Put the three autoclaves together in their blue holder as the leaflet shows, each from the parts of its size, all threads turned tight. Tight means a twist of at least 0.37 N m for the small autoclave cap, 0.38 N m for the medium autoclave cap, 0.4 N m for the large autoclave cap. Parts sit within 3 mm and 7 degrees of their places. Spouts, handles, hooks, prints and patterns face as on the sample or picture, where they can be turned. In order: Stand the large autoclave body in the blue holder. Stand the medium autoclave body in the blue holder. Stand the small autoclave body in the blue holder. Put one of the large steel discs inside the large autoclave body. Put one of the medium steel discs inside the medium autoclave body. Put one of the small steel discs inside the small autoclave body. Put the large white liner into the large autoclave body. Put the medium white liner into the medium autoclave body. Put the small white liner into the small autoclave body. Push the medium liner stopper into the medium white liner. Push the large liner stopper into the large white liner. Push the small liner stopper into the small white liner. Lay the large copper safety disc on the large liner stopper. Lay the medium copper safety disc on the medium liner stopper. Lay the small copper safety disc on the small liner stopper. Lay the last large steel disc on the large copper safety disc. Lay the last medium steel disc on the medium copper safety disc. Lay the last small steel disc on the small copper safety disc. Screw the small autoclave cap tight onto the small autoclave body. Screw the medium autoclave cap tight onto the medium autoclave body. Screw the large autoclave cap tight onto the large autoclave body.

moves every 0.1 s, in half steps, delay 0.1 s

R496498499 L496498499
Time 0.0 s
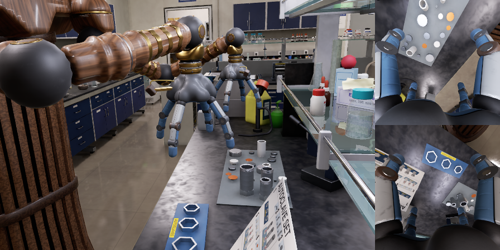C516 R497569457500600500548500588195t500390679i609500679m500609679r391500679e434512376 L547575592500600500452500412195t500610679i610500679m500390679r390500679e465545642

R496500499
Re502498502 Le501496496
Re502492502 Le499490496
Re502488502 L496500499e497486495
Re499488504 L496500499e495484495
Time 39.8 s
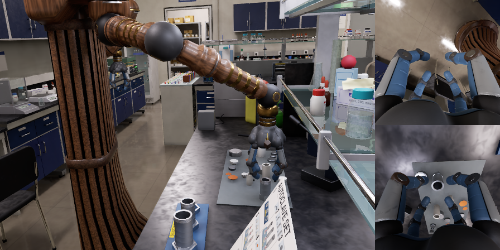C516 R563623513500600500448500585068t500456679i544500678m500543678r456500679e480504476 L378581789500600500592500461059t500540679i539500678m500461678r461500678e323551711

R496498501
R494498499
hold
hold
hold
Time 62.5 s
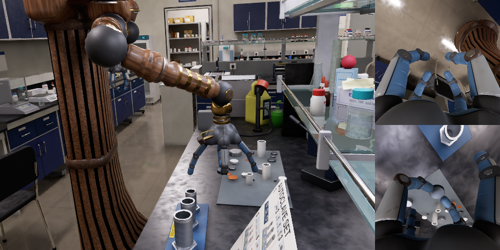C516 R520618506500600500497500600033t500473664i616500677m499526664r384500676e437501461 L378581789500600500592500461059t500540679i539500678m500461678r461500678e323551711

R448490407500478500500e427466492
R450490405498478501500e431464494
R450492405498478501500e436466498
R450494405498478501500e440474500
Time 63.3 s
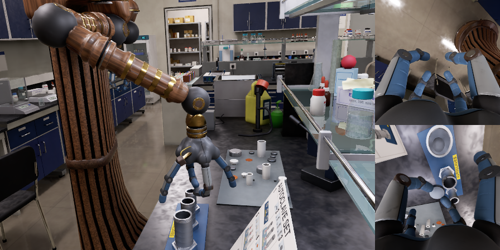C516 R497616463500600500463500593033t500473664i616500676m499526664r384500677e408489461 L378581789500600500592500461059t500540679i539500678m500461678r461500678e323551711

R459498421498480501500e471490504
R466502438500486500500e487486502
R478506457500492500500e494482502
R488510477498496501500e500498500
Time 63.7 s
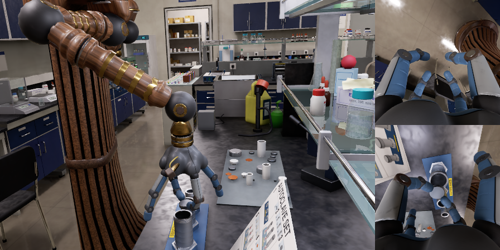C516 R488616446500600501451500587033t500473664i616500676m499526664r384500677e404487462 L377581789500600500592500461059t500540679i539500678m500461678r461500678e323551711

R495508494e500502500
R499502498
hold
hold
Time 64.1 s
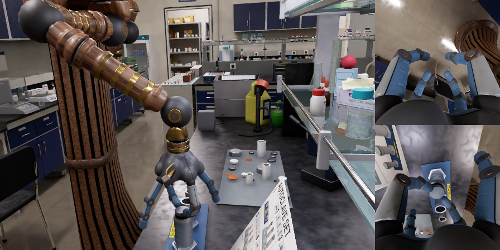C516 R487618444500600500450500587033t500473664i616500676m499526664r384500677e404487461 L377582789500600500592500461059t500540679i539500678m500461678r461500678e323551711

hold
Ri499500501m502478484r501500501
hold
R504498505
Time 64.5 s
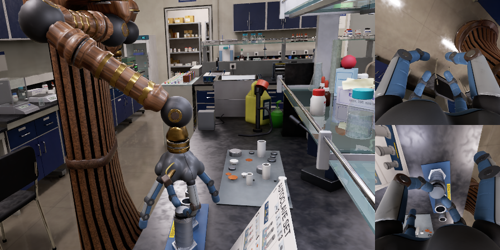C516 R487618444500600500450500587033t500473664i616500677m501526664r384500677e404487461 L377581789500600500592500461059t500540679i539500678m500461678r461500678e323551711

hold
R504498505
hold
hold
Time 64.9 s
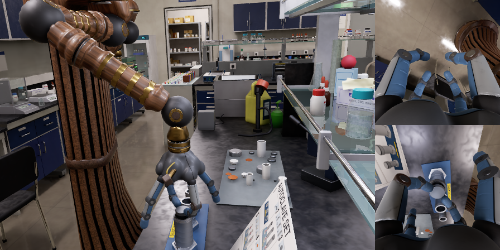C516 R488618445500600500450500587033t500473664i615500677m501526664r385500677e405487461 L377581789500600500592500461059t500540679i539500678m500461678r461500678e323551711

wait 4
R501500502
R500502500
R500504500
R500508503m499478485
R500512503
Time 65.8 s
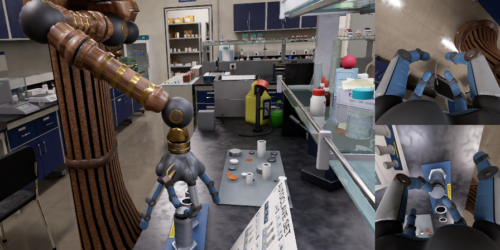C516 R487619444500600500450500587033t500473664i615500677m501526664r385500677e405488461 L377581789500600500592500461059t500540679i539500678m500461678r461500678e323551711

R501512502
hold
hold
hold
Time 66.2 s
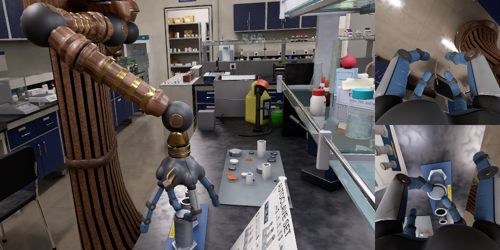C516 R487621444500600500450500587033t500473664i615500677m500526664r385500677e405490461 L377581789500600500592500461059t500540679i539500678m500461678r461500678e323551711

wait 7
R500500503500498500500t500507495m500488493
Rt500499500m500499500
R501498502500498500500m500501500
Rt500498500m500502500
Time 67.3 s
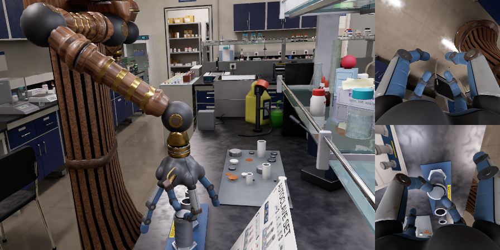C516 R487621445500600500449500586033t500472664i615500677m500525664r385500677e405490461 L377581789500600500592500461059t500540679i539500678m500461678r461500678e323551711

R502500503500498500500t500497500i504500498m500505500r496500498
R501498504t500498499i516500491m500505499r483500491
R502486506i517500491r483500491
R505474514i518500489r484500490
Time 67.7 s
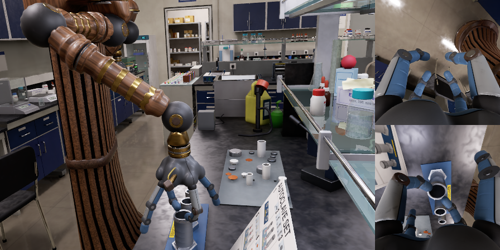C516 R487621445500600500448500585040t500470663i625500673m500530663r374500672e405489461 L377581789500600500592500461059t500540679i539500678m500461678r461500678e323551711

R515476541i514500490r487500491e507478500
R526484568i511500491m500499500r489500491e516480498
R536492588500500500500i508500494r492500493e532490496
R540498597i505500496r495500495e539498496
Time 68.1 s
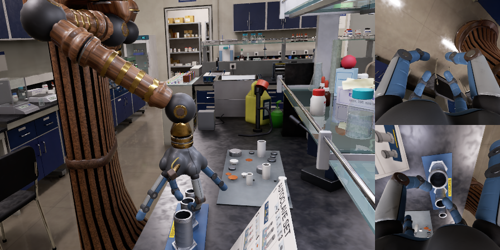C516 R491616455500600500448500585041t500470663i642500661m500530663r359500661e409485461 L377581789500600500592500461059t500540679i539500678m500461678r461500678e323551711

R542500603e546504495
R542500603e549506496
R542502603r499500499
R540504605
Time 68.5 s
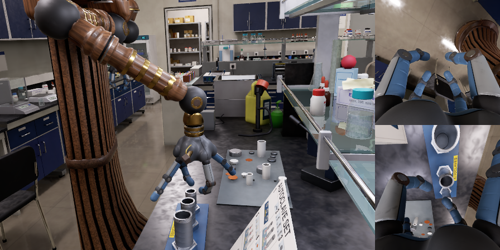C516 R501617478500600500448500585040t500470663i646500658m500530663r355500658e420487460 L378582789500600500592500461059t500540679i539500678m500461678r461500678e323551711

R542504603500502500500r499500500
R542508603
R542510603e571530505
R539512603e573532508
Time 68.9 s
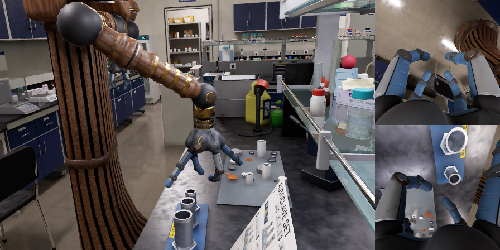C516 R510618500500600499449500586040t500470663i646500658m500530663r353500657e435493461 L378581789500600500592500461059t500540679i539500678m500461678r461500678e323551711

R539514603502500499500e577534513
R539514603e582540519
R541512602
R539514603500500500500
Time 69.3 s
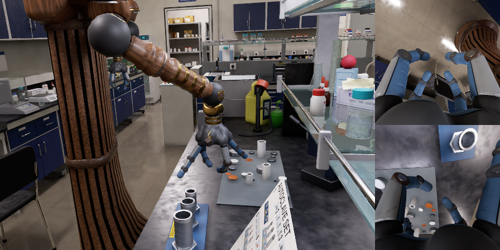C516 R519621523500600500449500586040t500470663i646500658m500530663r354500657e453502465 L378581789500600500592500461059t500540679i539500678m500461678r461500678e323551711

R539514603
R538514601
R540514600
R541514602502502499500
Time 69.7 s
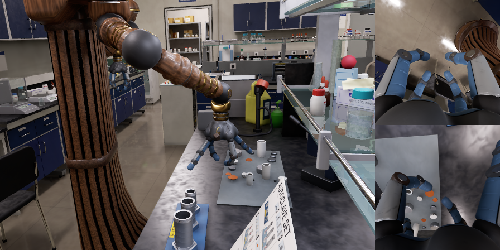C516 R528625546500600500449500586040t500470663i646500658m500530663r354500657e472512474 L378582789500600500592500461059t500540679i539500678m500461678r461500678e323551711

R538514601e582538556
R538512601e584530562
R536512595e574532562
R531516589
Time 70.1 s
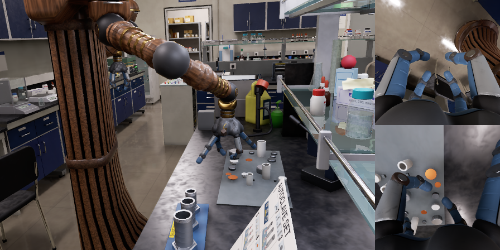C516 R537628568500600500450500587040t500470663i646500658m500530663r354500657e490520487 L378582789500600500592500461059t500540679i539500678m500461678r461500678e323551711

R525526571
R517540547
R510552523
R500554507
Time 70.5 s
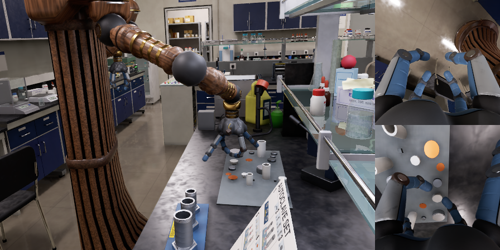C516 R543636582499600500450500587040t500470663i646500658m500530663r354500657e498528497 L378582790500600500592500461059t500540679i539500678m500461678r461500678e323551711

R497542500
R499526498
R497512500
hold
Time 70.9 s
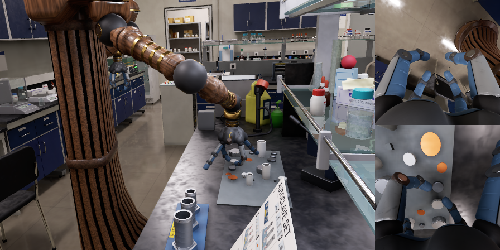C516 R543644582500600500450500587040t500470663i646500658m500530663r354500657e497532499 L378582790500600500592500461059t500540679i539500678m500461678r461500678e323551711

hold
hold
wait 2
R498498497
R495498496
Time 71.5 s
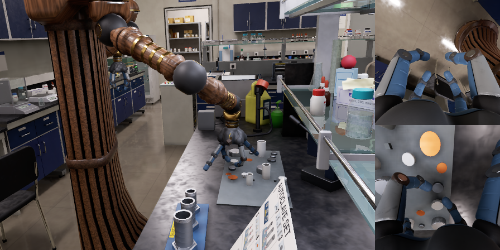C516 R543644582500600500450500587040t500470663i646500658m500530663r354500657e497532498 L378582790500600500592500461059t500540679i539500678m500461678r461500678e323551711

hold
hold
R499498498
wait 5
R497510500
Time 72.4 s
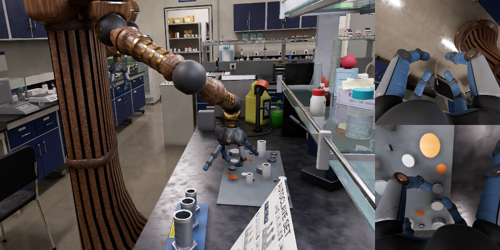C516 R542644582500600500450500587040t500470663i646500658m500530663r354500657e497532498 L378582790500600500592500461059t500540679i539500678m500461678r461500678e323551711

R497522500
R497524500
R499516498
R497508500
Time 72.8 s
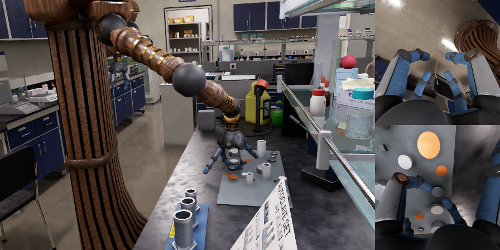C516 R542649582500600500450500587040t500470663i646500658m500530663r354500657e496535499 L378582790500600500592500461059t500540679i539500678m500461678r461500678e323551711

hold
hold
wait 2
Rt500505500m500495500
hold
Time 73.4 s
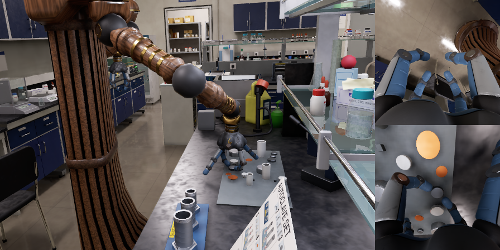C516 R542649582500600500450500587038t500471663i646500658m500529663r354500657e496535499 L378582790500600500592500461059t500540679i539500678m500461678r461500678e323551711

Rt500505500m500494500
Rt500505500m500494500
Rt500505500m500494500
Rt500505500m500494499
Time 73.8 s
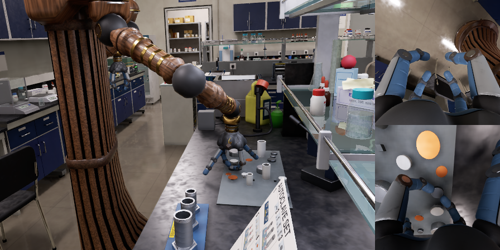C516 R542649582500600500450500587026t500477664i646500658m500523664r354500657e496535499 L378582790500600500592500461059t500540679i539500678m500461678r461500678e323551711

Rt500504496i499500501m500492494r502500501
Rt500509492i495500504m500485488r505500504
Rt500513489i492500507m500479483r508500506
Ri492500506r508500506
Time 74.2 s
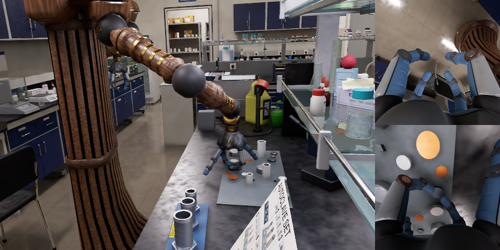C516 R542649582500600500450500587026t500477663i641500662m499523664r359500661e496535499 L378582790500600500592500461059t500540679i539500678m500461678r461500678e323551711

R499498498i492500506r508500506
R499494498i492500506r508500506
R500486500i492500505r508500505e507486500
R498474501i492500505m503479485r508500505
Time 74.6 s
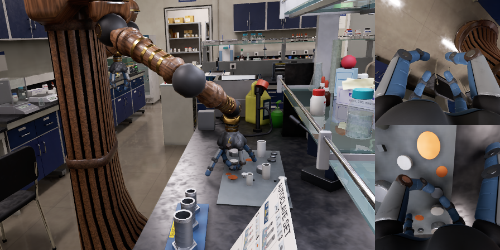C516 R542648582500600500450500587026t500477663i631500669m498522664r369500669e497534499 L378582790500600500592500461059t500540679i539500678m500461678r461500678e323551711

R497456500i493500504r508500505
R498434497i492500504r508500505
R494428492t500514490r509500504
R488436477i494500503r506500503
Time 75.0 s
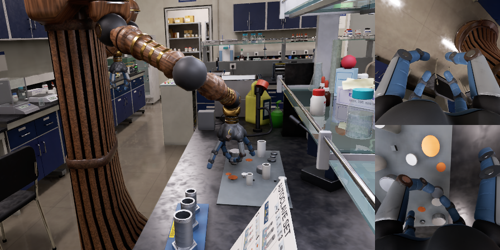C516 R542635581500600500450500587026t500477663i622500674m499523664r379500675e496527495 L378582790500600500592500461059t500540679i539500678m500461678r461500678e323551711

R479454456i494500503r505500502
R468472434
R459482418e444464445
R456484408
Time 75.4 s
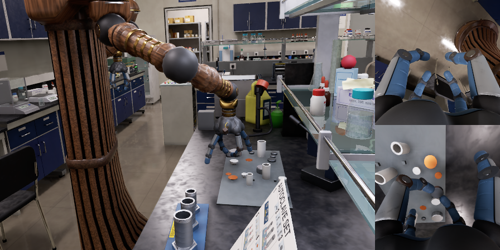C516 R535628568500600500450500587026t500477663i616500677m499523664r384500677e487519484 L378582790500600500592500461059t500540679i539500678m500461678r461500678e323551711

R457484405
R455486406
R455484406
R455486406
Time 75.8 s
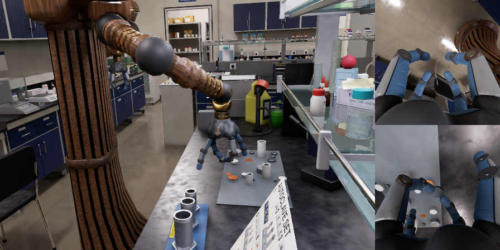C516 R526625547500600501450500587026t500477663i616500677m499523664r384500677e468511471 L378582789500600500592500461059t500540679i539500678m500461678r461500678e323551711

R456484408
R455484406498500501500
R455486406
R456486408e423452477
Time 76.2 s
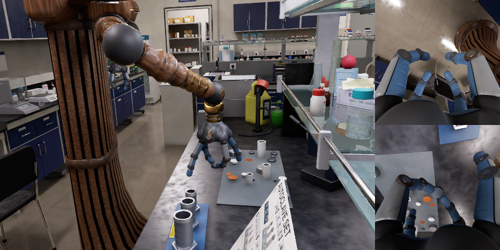C516 R516622525500600500450500587026t500477663i616500677m500523664r384500677e449502463 L378582789500600500592500461059t500540679i539500678m500461678r461500678e323551711

R458484407
R455484406
R455484406
R456486408
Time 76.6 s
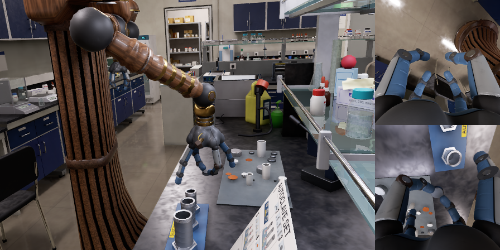C516 R505618502500600500450500587026t500477663i616500677m500523664r384500677e431492460 L378581789500600500592500461059t500540679i539500678m500461678r461500678e323551711

R458488407
R458490407
R458492409e442468503
R461496417e451476504
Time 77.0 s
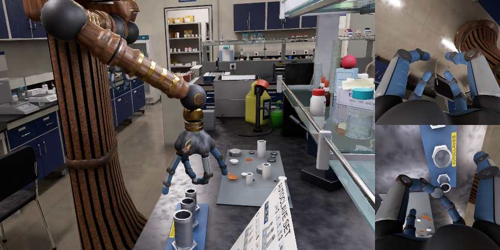C516 R497617483500600500450500587026t500477663i616500677m500523664r384500677e416485460 L377581789500600500592500461059t500540679i539500678m500461678r461500678e323551711

R467504429e465490503
R476516448
R486522468
R495520486
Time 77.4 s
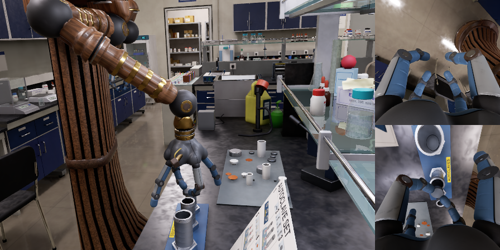C516 R491620471500600501450499587026t500477663i616500677m500523664r384500677e410485461 L377581789500600500592500461059t500540679i539500678m500461678r461500678e323551711

R499512498
hold
hold
hold
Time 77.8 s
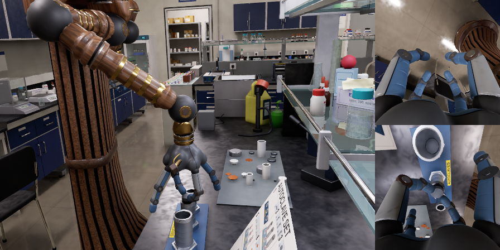C516 R490622470500600500450500587026t500477663i616500677m500523664r384500677e410487461 L378581789500600500592500461059t500540679i539500678m500461678r461500678e323551711

hold
R501500502
hold
R504500505
hold
